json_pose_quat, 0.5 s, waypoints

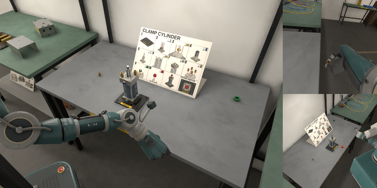R 624 -446 64, 46 5 -89, 10 -99 0, 2, tips 16 34 124, 16 56 125, 7 45 62, -10 43 56, -22 42 51. Base. Camera 368 -803 771, 31 67 -67, 88 -47 -6
{"arm": {"position": [0.624, -0.446, 0.064], "rotation": [0.013, -0.970, -0.049, -0.239], "gripper": 0.002, "thumb": [0.016, 0.034, 0.124], "index": [0.016, 0.056, 0.125], "middle": [0.007, 0.045, 0.062], "ring": [-0.010, 0.043, 0.056], "little": [-0.022, 0.042, 0.051]}, "base": [0.000, 0.000, 0.000]}

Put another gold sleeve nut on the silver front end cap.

{"arm": {"position": [0.626, -0.448, 0.062], "rotation": [0.013, -0.970, -0.049, -0.238], "gripper": 0.000, "thumb": [0.018, 0.046, 0.120], "index": [0.018, 0.045, 0.122], "little": [-0.021, 0.041, 0.051]}, "base": [-0.006, 0.010, -0.010]}
